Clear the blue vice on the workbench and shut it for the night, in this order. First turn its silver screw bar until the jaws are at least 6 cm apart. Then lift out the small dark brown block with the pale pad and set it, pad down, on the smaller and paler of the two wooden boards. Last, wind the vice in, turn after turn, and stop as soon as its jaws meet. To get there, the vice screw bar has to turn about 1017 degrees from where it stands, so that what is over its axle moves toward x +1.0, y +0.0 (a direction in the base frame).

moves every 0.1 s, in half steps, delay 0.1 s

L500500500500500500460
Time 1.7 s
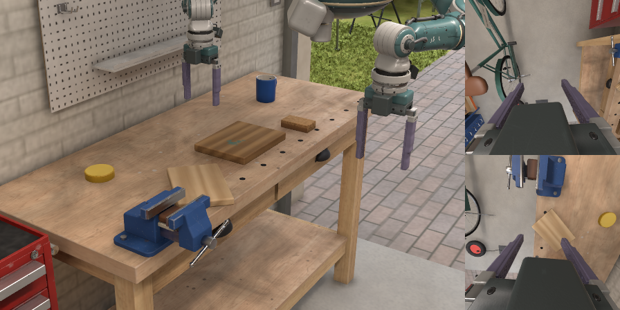C525 R481647653500600500418500557080e480590709 L571637537500600500418500557080e615577572

R488488497497508501500 L488494507504498506460
R470470490492522503500 L465486516507496517460
R453456486488532505500 L445478526510494525500
R450454484487536505500 L435474533514494531460
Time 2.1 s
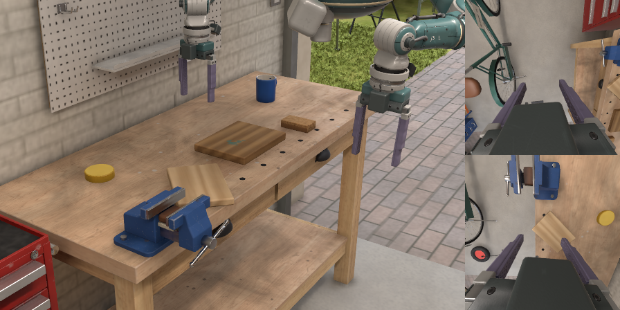C525 R477643652499600497424501565080e479589709 L567635540493600503417492556066e615577572

R450452484487536505500 L429470536515494534460
R450452484487536505500 L429470536515492534460
R447450485488536505500 L426468537516492535460
R447452485488536505500 L427468535516492537466
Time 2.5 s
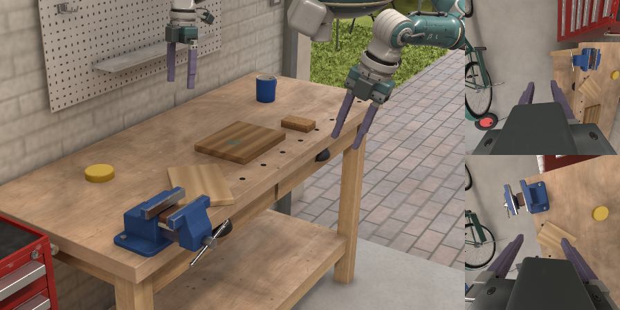C525 R467633649493599488443506582080e477585710 L552629547470595512419468549030e615579573

R448452483487536505500 L427466535516492537500
R450452484487536505500e487478496 L429466536515492534500
R447452485487536505500e485472495 L430466535515492534500
R447452485488536505500 L430466535514494536500
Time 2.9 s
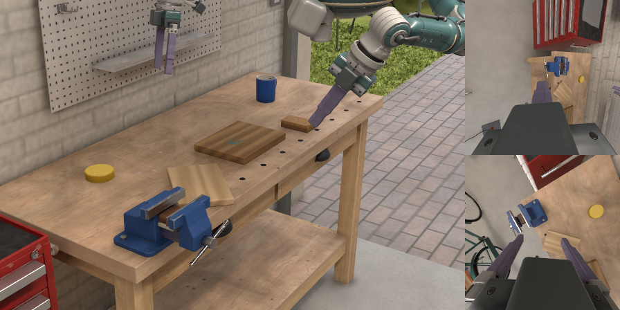C525 R456623646486597482466512593080e475582709 L537622554446582519428444540000e614582574

R447452485488536505500 L430466535516494537500
R449450486487536505500 L430464535516492537500
R449450486486536506500e486476488 L431462533516492535500
R449452486488534507500e485476486 L431462533515492534500
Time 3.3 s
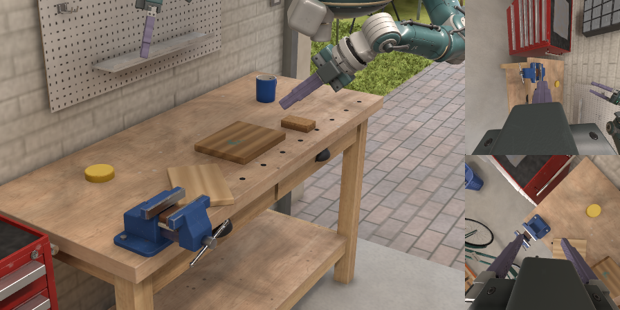C525 R445613643478595478490520597080e472579705 L523615561427564523443424530000e613587577

R446452487488536505500e487486476 L431464533515492534500
R449452486487536505500e488490470 L432464534514492536500
R449450486487536505500e488484474 L432462534514492536500
R448450488487536505500e487482471 L433462532514492536500
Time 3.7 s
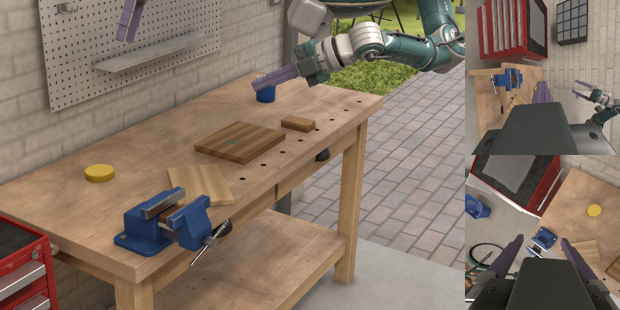C525 R435603640469592477514529595080e469575701 L509607568412542524462409519000e609593580

R446450487486534506500 L434462530515492534500
R446452487488536507500 L433464532515492534500
R448452488488536505500 L439464528515494534500
R452454488488534505500 L447468525513494529500
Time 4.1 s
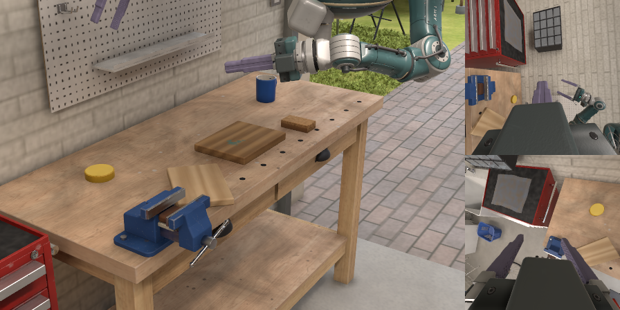C525 R425594638461589477534537587080e467572694 L496601574405520523482402508000e602600586

R464466491491524505500 L464478518508496520500
R484484497 L483490507
R496496498499502502500 L497498501501498503500
R500500500
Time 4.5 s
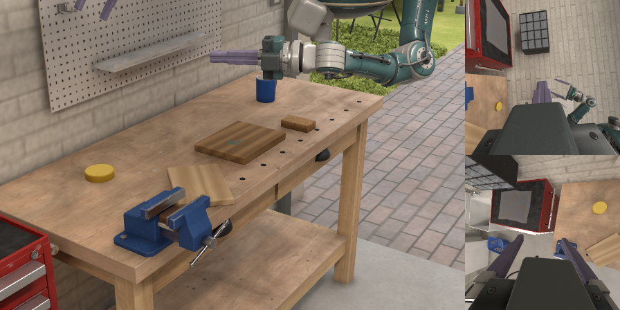C525 R418587636455587479547543577080e465569687 L489596577402504521496400502000e595603591

hold
hold
R500504500 L500504500e503498495
R500510500e500510500 L500510500e503504495
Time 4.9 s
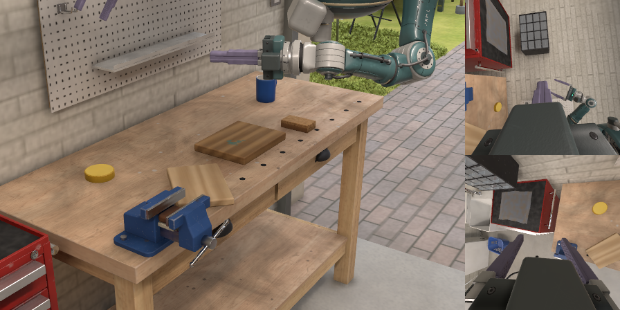C525 R418587636455587479547543577080e465569687 L489596578402504520496400502000e596604591

R500518500e500516500 L500518500e502516496
R500524500e500524500 L500526500e501526498
R500530500e500530500 L500530500e498532499
R500536500e500538500 L500536500e498536499
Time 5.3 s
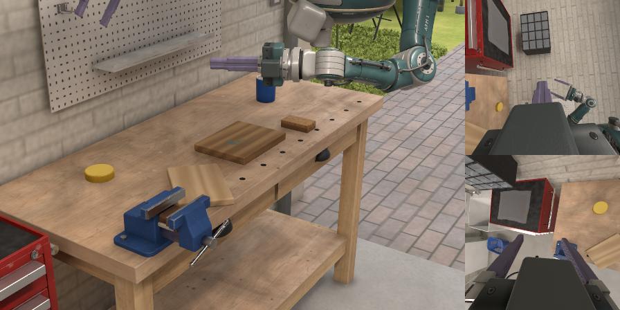C525 R418591636455587479547543577080e465573687 L489600578402504520496400502000e596606591

R500542500e500542500 L500542500e500542500
R500548500e502546501 L500550500e499546502
R500554500e501548503 L500554500e498548504
R500552500e501548503 L500552500e498546504
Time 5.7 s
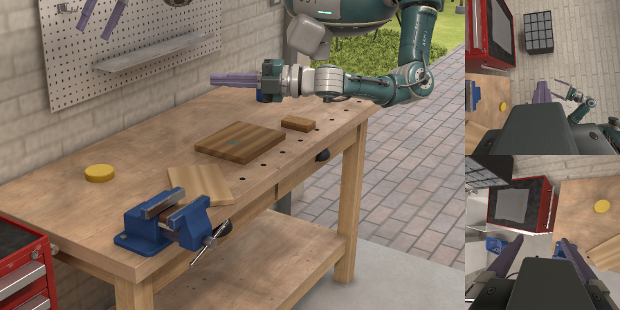C525 R418601636455587479547543577080e466581688 L489610578402504520496400502000e596615591

R500544500e500544500 L500544500e500542500
R500542500e500542500 L500542500e500542500
R500546500e500544500 L500544500e500544500
R500544500e500544500 L500544500e500544500
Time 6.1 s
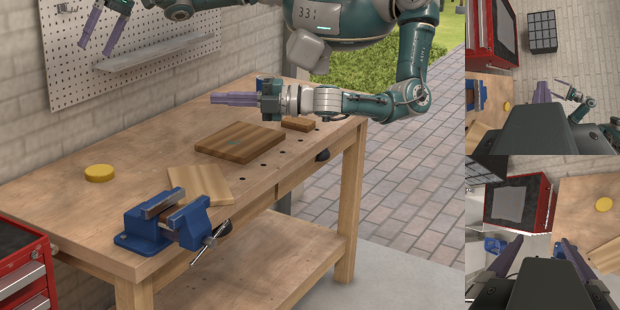C525 R418609636455587479547543577080e466591688 L489618578402504520496400502000e596624591

R500544500e500544500 L500544500e500544500
R500542500e500542500 L500542500e499544497
R500542500e500542500 L500542500e498544499
R500544500e500544500 L500544500e500544500
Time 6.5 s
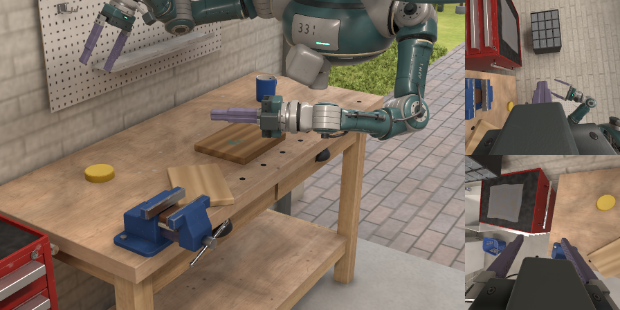C525 R418619636455587479547543577080e466600688 L489627578402504520496400502000e596633591

R500544500e500544500 L500544500e500542500
R500542500e500544500 L500544500e500542500
R500540500e500542500 L500542500e498542499
R500542500e500542500 L500540500e500542500
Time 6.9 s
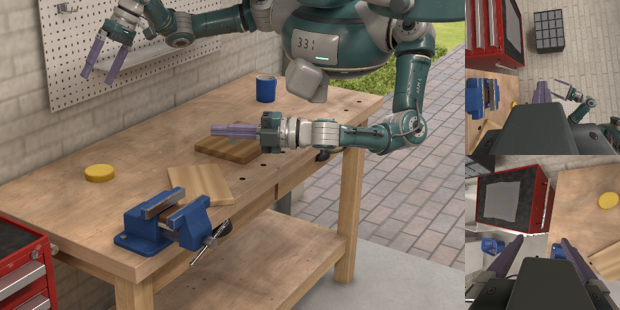C525 R418627636455587479547543577080e466609688 L489636578402504520496400502000e596642591

R500542500e500542500 L500540500e499542497
R500544500e500544500 L500544500e500542500
R500542500e500542500 L500542500e500542500
R500540500e500542500 L500540500e500542500
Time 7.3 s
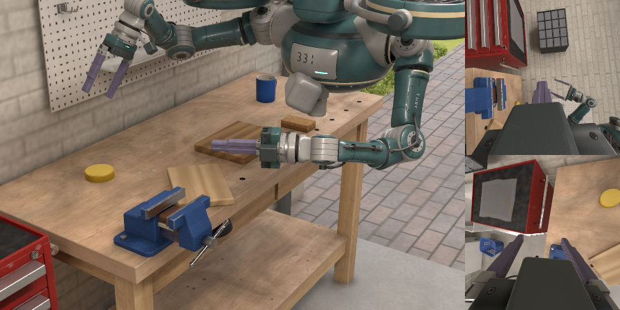C525 R418637636455587479547543577080e466618688 L489646578402504520496400502000e596651591

R500542500e500542500 L500542500e498542499
R500544500e500544500 L500544500e500542500
R500544500e500542500 L500544500e500542500
R500540500e500542500 L500542500e500542500
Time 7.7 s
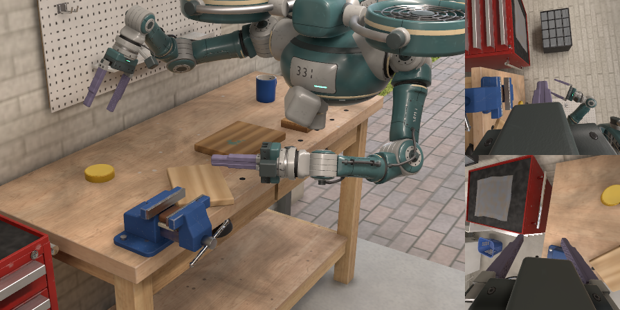C525 R418645636455587479547543577080e466626688 L489654578402504520496400502000e596660591

R500540500e500540500 L500540500e500542500
R500542500e500542500 L500542500e500542500
R500544500e500542500 L500542500e498542499
R500542500e500542500 L500542500e498542499
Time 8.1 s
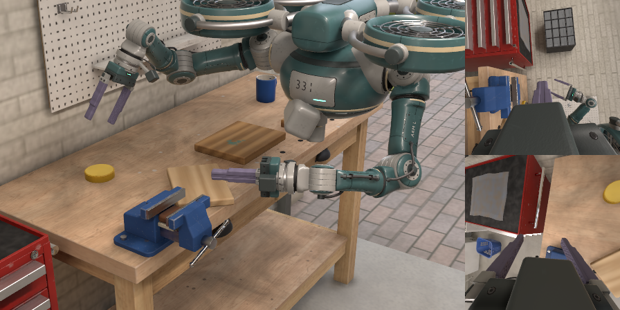C525 R418655636455587479547543577080e466635688 L489663578402504520496400502000e596668591

R500540500e500542500 L500540500e500542500
R500542500e500542500 L500542500e500542500
R500542500e500542500 L500542500e500542500
R500542500e500542500 L500542500e500542500
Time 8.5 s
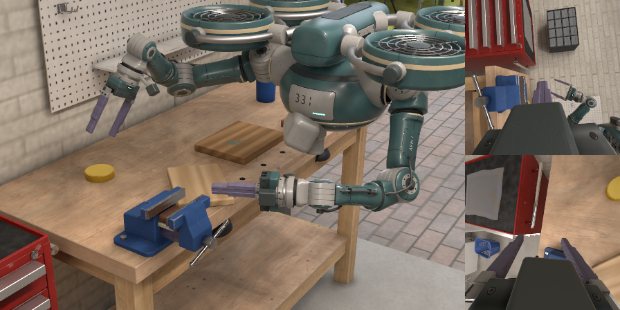C525 R418663636455587479547543577080e466644688 L489672578402504520496400502000e596677591

R500540500e500542500 L500540500e501542498
R500544500e500544500 L500544500e500544500
R500544500e500544500 L500544500e500544500
R500544500e500544500 L500544500e500542500
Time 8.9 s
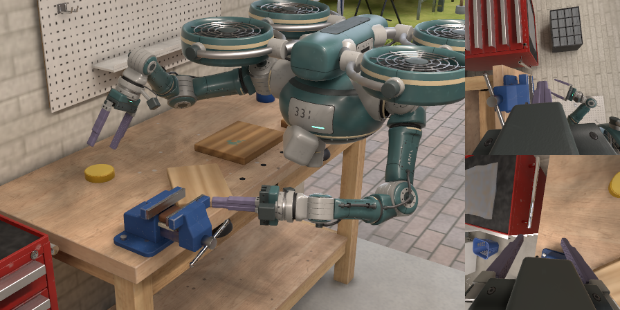C525 R418672636455587479547543577080e466652688 L489681578402504520496400502000e596686591

R500540500e500542500 L500540500e501540498
R500542500e500542500 L500544500e500542500
R500540500e500542500 L500540500e500542500
R500536500e499540497 L500536500e499540497
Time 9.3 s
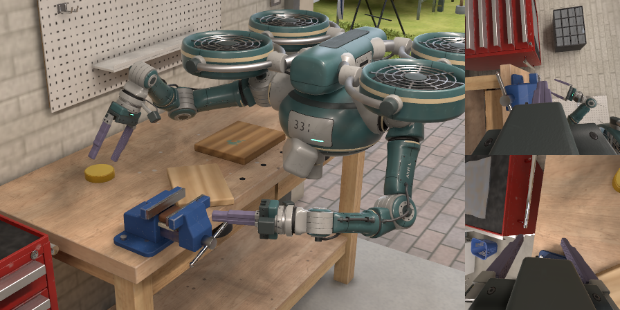C525 R418680636455587479547543577080e466661688 L489689578402504520496400502000e596694591

R500530500e498536495 L500528500e501538494
R500522500e499528497 L500522500e500528496
R500516500e500516500 L500516500e501518498
R500508500e500508500 Le500508500
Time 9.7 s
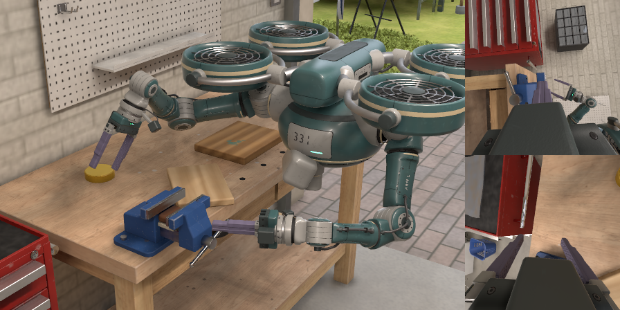C525 R418686636455587479547543577080e465668687 L489695578402504520496400502000e596702590

L500504500
hold
L500502500
hold
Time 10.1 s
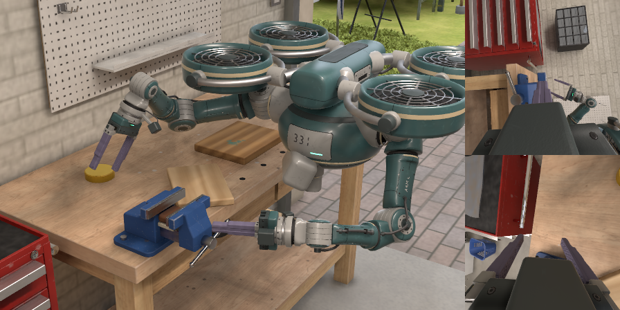C525 R418687636455587479547543577080e465669687 L489696578402504520496400502000e596703590

hold
R500502500 L500504500
R500512500e500510500 L500512500e500510500
R500526500e500524500 L500524500e500524500
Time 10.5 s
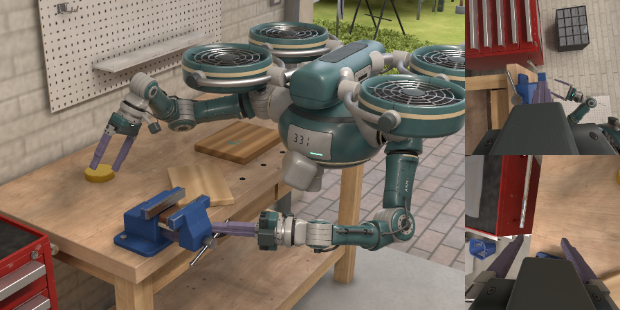C525 R418687636455587479547543577080e465669687 L489696578402504520496400502000e596703591

R500532500e500532500 L500532500e500532500
R500526500e500526500 L500526500e500528500
L500512500
hold
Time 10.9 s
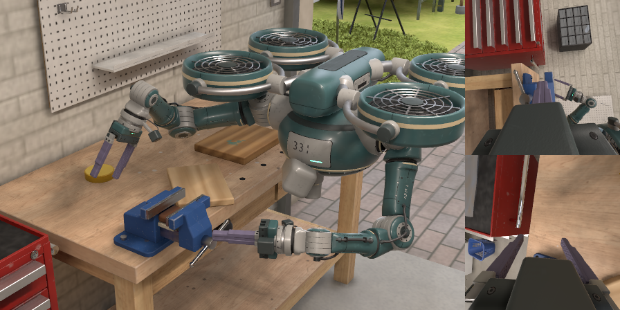C525 R418693636455587479547543577080e465675687 L489701578402504520496400502000e596708591

hold
hold
hold
L486502506
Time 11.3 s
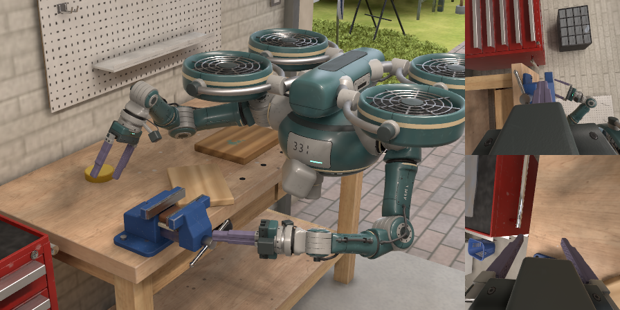C525 R418693636455587479547543577080e465675687 L489701578402504520496400502000e596709591

L469504514499500497500
R500500500 L455510516497498496500
L450516511498494495500
L456530499497492492500
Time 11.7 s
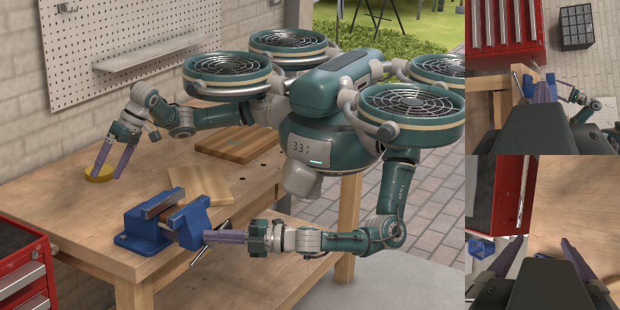C525 R418693636454587479547543577080e465675687 L482703580402506519495400503000e592708591

L463544489495492487500
L477562484495492482500
L487576491495496478500
L505584507494502475500
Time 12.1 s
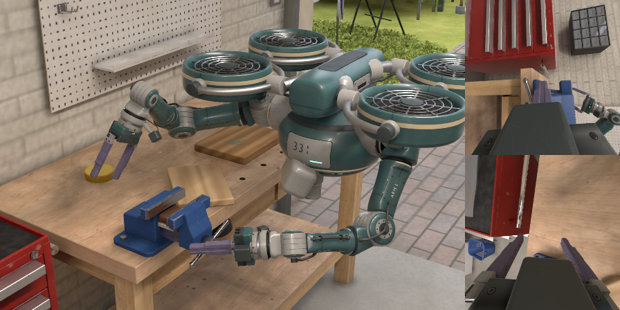C525 R418693636454587479547543577080e465675687 L475713578402516514485401505000e585706592

L522588528495510473500
L541588553497518474500
L557568579502526479500
L568530593506530487500
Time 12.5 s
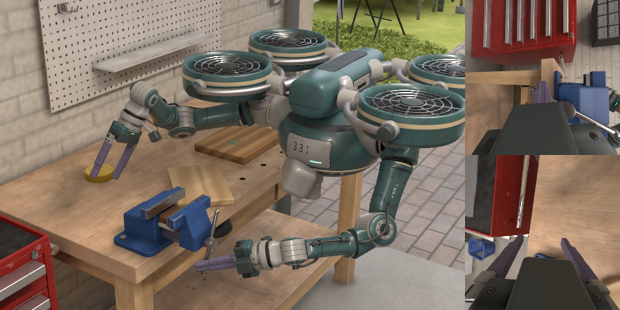C525 R418693636455587479547543577080e465675687 L480728585408532521470405510000e586707593

L570488599509532500500
L562444588512528512500e555510496
L549412568514520520500
L523388531515510529500
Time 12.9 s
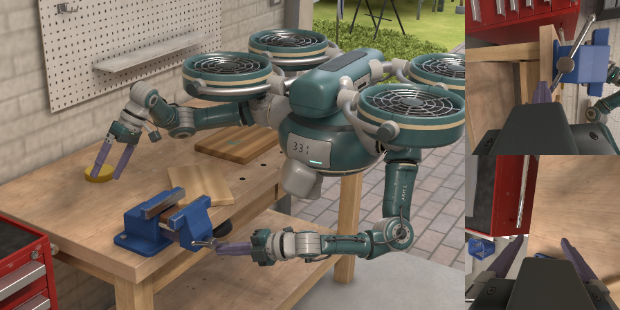C525 R418693636455587479547543577080e465675687 L492723601413528540473404509000e597710592

L499382497513498533500
L473394460507486530500
L454414431504478524500
L439456410500472513500
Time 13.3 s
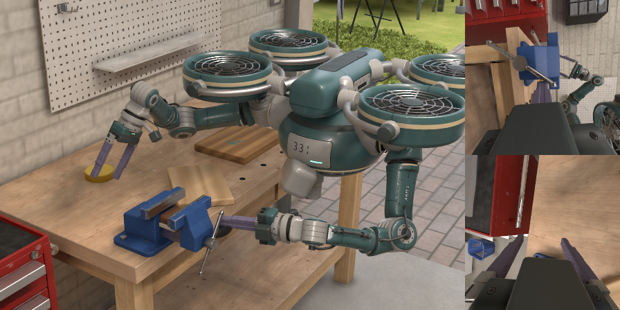C525 R418693636455587479547543577080e465675687 L492704600409509540491400502000e598710592

L434494403497468505500
L440544408493468492500
L452576421491474482500
L473606451489484472500
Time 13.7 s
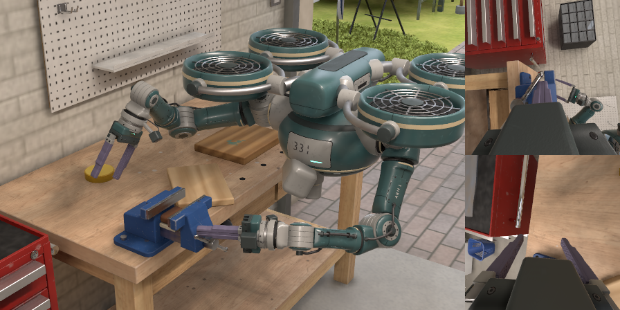C525 R418693636455587479547543577080e465675687 L478704581402507519493400503000e588707592

L495618482492496467500
L523618522494508466500
L543608552495516469500
L562572582500526478500
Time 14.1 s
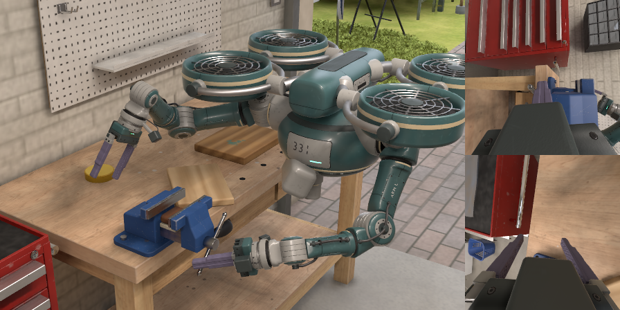C525 R418693636454587479547543577080e465675687 L478724580405527517474404508000e585706592

L572538598505532485500e557518497
L572490598510532498500e560514496
L566452592513530509500e556510499
L549418568514520520500
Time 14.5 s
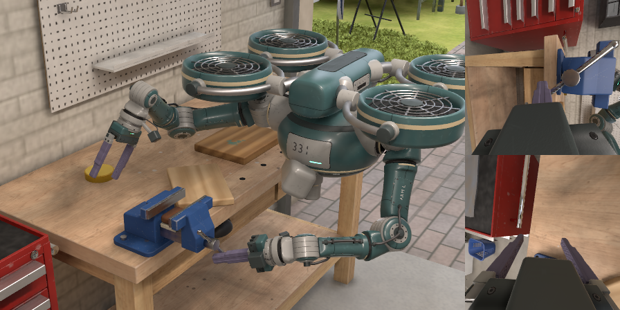C525 R417693636454587479547543577080e465675687 L489728594412533533469406511000e595710592

L526396537514510527500
L499388497512498530500
L476392466509488531500
L454418435506478525500
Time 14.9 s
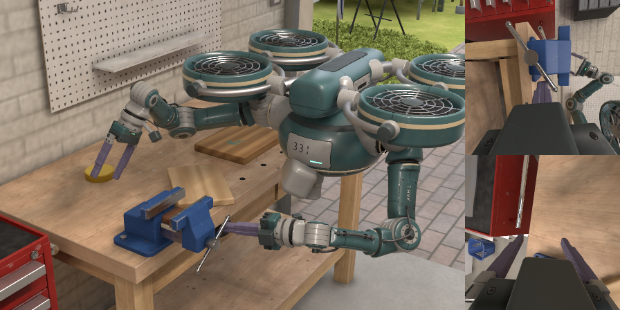C525 R418693636455587479547543577080e465675687 L495710601411515542485401504000e601711592

L440452413499472515500
L436498404496470503500
L437536405495468493500
L451576423491474482500
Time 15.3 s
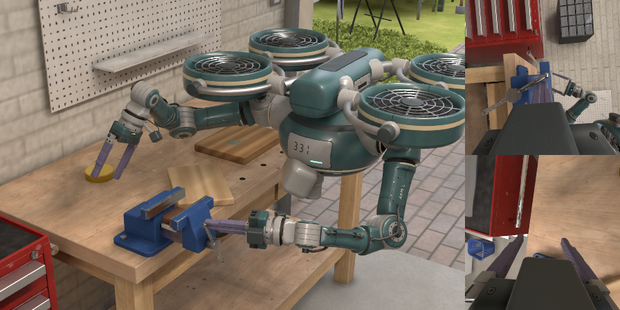C525 R418693636455587479547543577080e465675687 L483700585403505524496400501000e592708591

L470604447489484472500
L498620486490496466500
L522620520493506465500
L545606553497518470500
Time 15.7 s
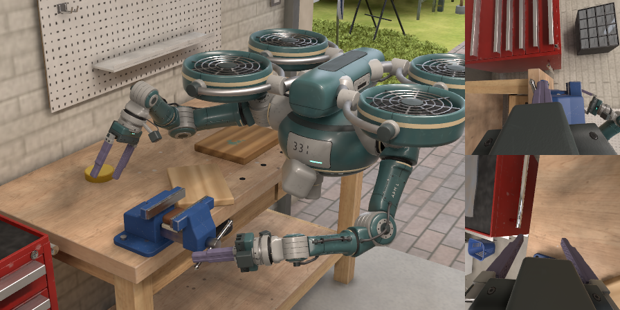C525 R418693636454587479547543577080e465675687 L477718577404522515479403507000e586706592

L561580579501526476500e545516500
L571536597504532487500
L573496600510532498500
L566452592513530509500
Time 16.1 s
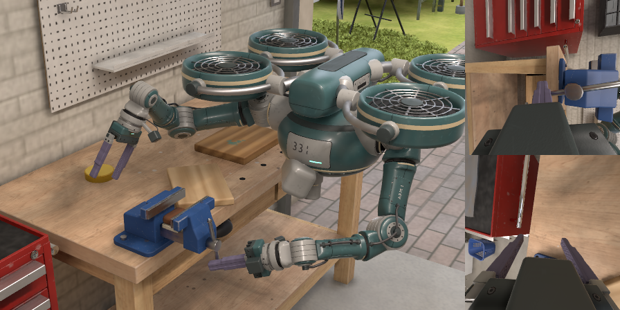C525 R417693636454587479547543577080e465675687 L488729590411533530468406511000e593709591

L554422576514524518500
L528396538514512527500
L504388502512500530500
L476400464508488529500
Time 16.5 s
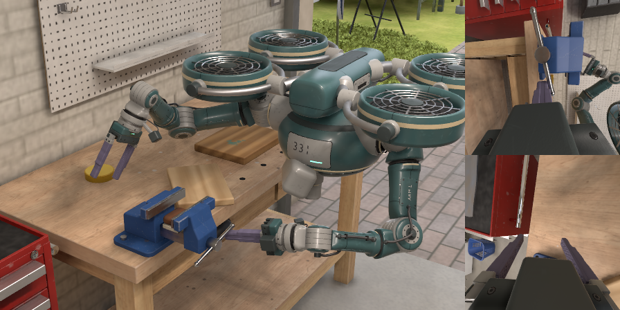C525 R418693636455587479547543577080e465675687 L496715601412520543480402506000e602711592

L456424436506480525500
L448456424501474516500
L451482427498474508500
L465506445497480501500
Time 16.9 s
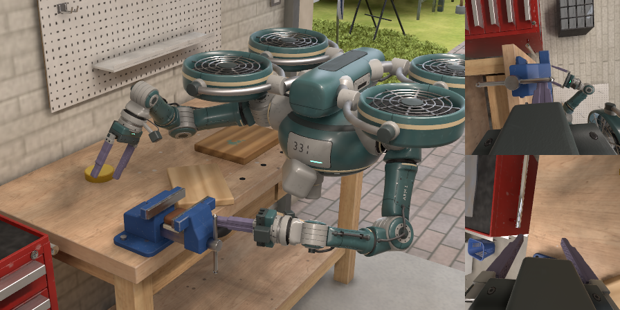C525 R418693636455587479547543577080e465675687 L489699591405503533497400501000e596710592

L476512459498486499500
L494508481
L513500500500502500500
L538496514500510500500
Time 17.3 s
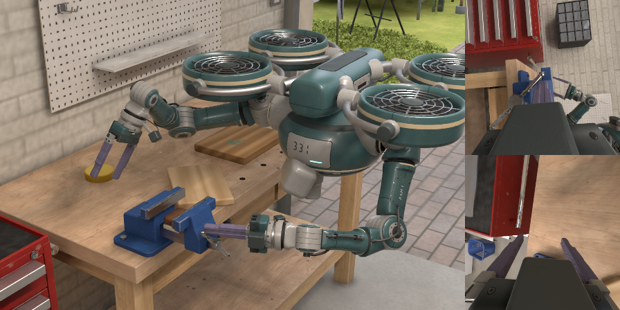C525 R418693636454587479547543577080e465675687 L484700583403503523498400501000e592709592

L556496518503514499500
L570502516501516498500
L576508513502518496500
L577518511501518494500
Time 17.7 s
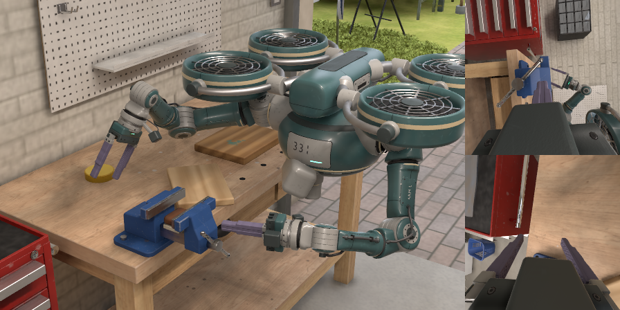C525 R418693636455587479547543577080e465675687 L494699586405503530497400501000e600710591

L568524511499516493500
L552524508497512492500
L536520504499508493500
L517512502
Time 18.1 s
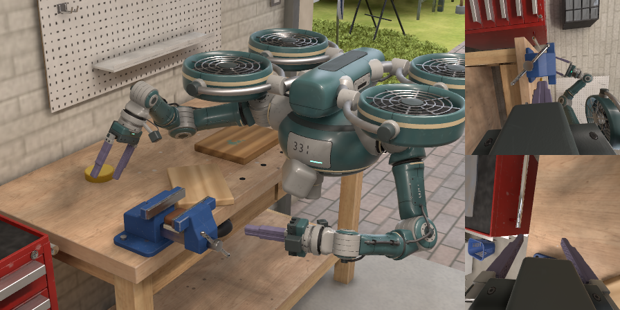C525 R418693636455587479547543577080e465675687 L508703587409508540492400502000e610710591

hold
hold
hold
R500498500 L500498500
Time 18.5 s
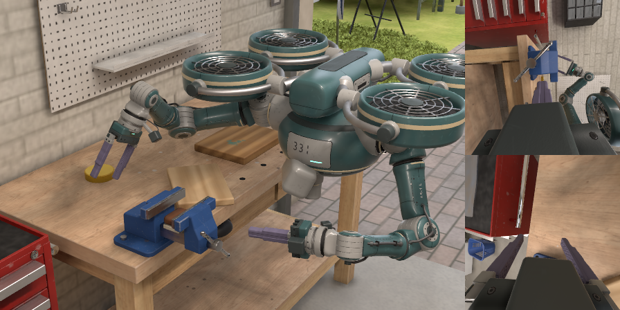C525 R418693636455587479547543577080e465675687 L510705588409509541491400502000e612709591

R500492500e500492500 L500492500e503488495
R500484500e500484500 L500484500e504478495
R500474500e500474500 L500474500e502470496
R500466500e500466500 L500466500e500464500
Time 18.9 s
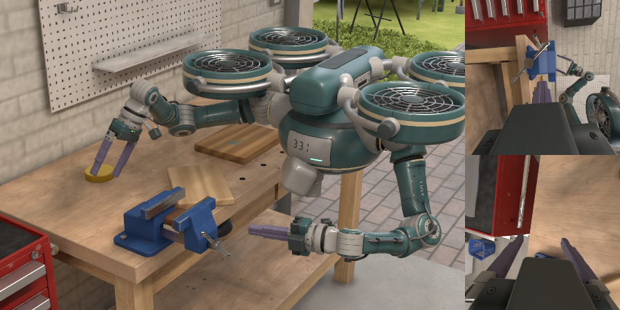C525 R418691636455587479547543577080e465673687 L510703588410509542491400502000e612707590

R500458500e500458500 L500458500e500458500
R500450500e499452497 L500450500e499454497
R500446500e498452495 L500446500e500454496
R500450500e500454496 L500450500e499456497
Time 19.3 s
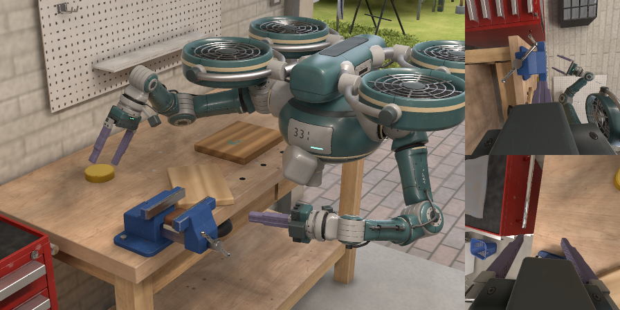C525 R418681636455587479547543577080e465665687 L510693588409509542491400502000e612699590

R500456500e500456500 L500456500e500456500
R500458500e499456502 L500460500e499456502
R500454500e500454500 L500456500e500456500
R500456500e500456500 L500456500e500456500
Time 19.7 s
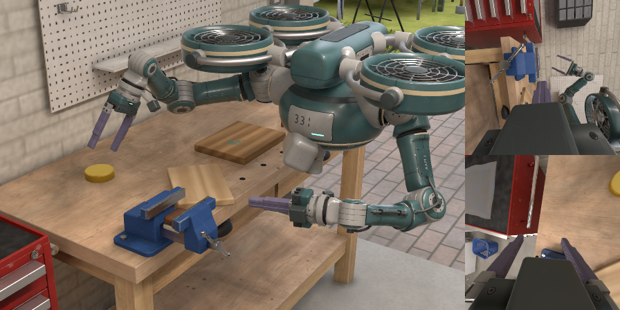C525 R418672636455587479547543577080e465656687 L510684588409509541491400502000e612690589

R500456500e500456500 L500454500e500454500
R500456500e500456500 L500454500e500454500
R500456500e500456500 L500458500e500456500
R500454500e500456500 L500456500e500456500
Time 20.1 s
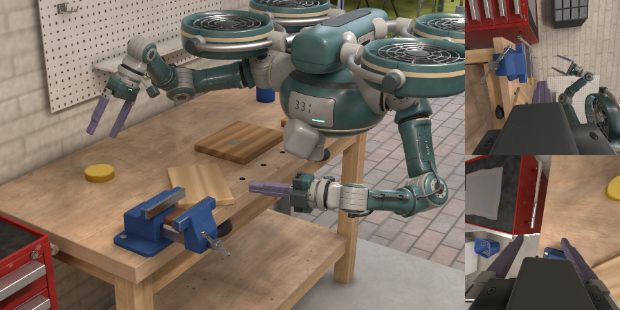C525 R418662636455587479547543577080e465646687 L510674588409509541491400502000e612680589

R500456500e500456500 L500458500e500456500
R498456499e500456500 L500454500e500456500
R500458500e500456500 L500458500e500458500
R500458500e500458500 L500458500e499458502
